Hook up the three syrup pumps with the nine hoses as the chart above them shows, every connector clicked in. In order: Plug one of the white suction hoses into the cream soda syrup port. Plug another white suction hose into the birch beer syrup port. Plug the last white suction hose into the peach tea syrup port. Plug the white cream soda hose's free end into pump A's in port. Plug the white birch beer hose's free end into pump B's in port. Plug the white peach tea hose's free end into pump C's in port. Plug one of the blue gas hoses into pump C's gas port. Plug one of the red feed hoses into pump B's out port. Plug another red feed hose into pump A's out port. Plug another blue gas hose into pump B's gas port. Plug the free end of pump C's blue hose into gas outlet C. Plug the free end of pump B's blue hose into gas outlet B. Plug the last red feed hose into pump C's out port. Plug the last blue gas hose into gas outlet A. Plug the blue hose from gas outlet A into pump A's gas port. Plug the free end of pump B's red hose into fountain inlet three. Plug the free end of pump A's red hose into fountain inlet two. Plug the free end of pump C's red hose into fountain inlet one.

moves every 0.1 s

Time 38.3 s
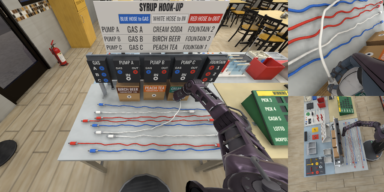C549 R564649373536583543410542493010t512527604i520549605m505551605r491536547l482535543e579591295 E491549

Rt500516494m499492496
hold
R500499502501499500500t501524490i497487494m499488494
R500499503501497500500t502528487i497484493m499485493
R500498505500496500500t502529486i497483492
R500497507m500485493
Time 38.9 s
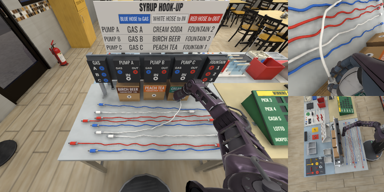C549 R564648374534583544410542491008t513527604i524547605m503550604r491536547l482535543e579590295 E491549

R500498509499497500500i493485493
R499499509
R499499510500498500500
R500499512500498500500t498527487i492481491
R501499512500498500500t501527487i493482493
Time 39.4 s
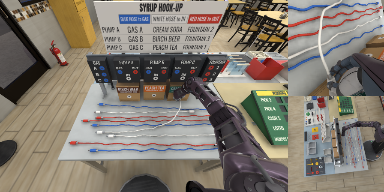C548 R564648376532584544410542486008t515530603i524550606m507552606r491536547l482535543e575589300 E491549

R500500512500498499500
R500499509500498499500
R500498509500497500500
R501499506501499500500
R500501501503503500500
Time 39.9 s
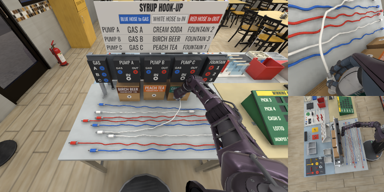C548 R565648377531585543411542482008t518532603i525552607m508553606r491536547l482535543e573587302 E491549

R499502497503504500500
R499502496502504500500
R499502496t501526486i492482492
hold
hold
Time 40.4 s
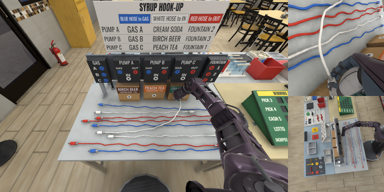C549 R565648375533584544410542487009t513530603i519551606m507552605r491536547l482535543e577590297 E491549

R500500500501500500500t505529485m497485492
hold
R500500501
Rt505522490i500485494m502489495
Rt502508498i500495499m502496499
